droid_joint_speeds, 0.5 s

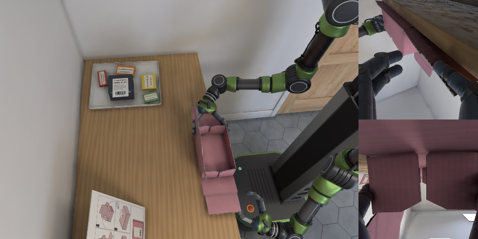R joints 16 -7 84 79 -60 156, 459 -106 46, 3 92 -40, -100 1 -4, 126, tips 0 -73 144, 12 86 140, -12 87 140. L joints 52 -8 49 110 -84 139, 365 210 11, 50 -84 22, 86 50 -4, 45, tips 0 32 146, 12 -31 147, -12 -31 146. Torso joints 721. Base. Camera 720 469 1123, -10 -52 -85, -99 13 4

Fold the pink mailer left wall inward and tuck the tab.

[0.00, 0.00, 0.00, 0.00, 0.00, 0.00, 0.00, 0.000, 0.000, 0.000, 0.000, 0.000, 0.000, 0.000, 0.000, 0.000, -0.21, 0.06, 0.52, -0.39, -0.23, 0.07, 0.63, 0.000, 0.000, 0.000, 0.000, 0.000, 0.000, 0.000, 0.000, 0.000, 0.000, 0.000, 0.000, 0.000]
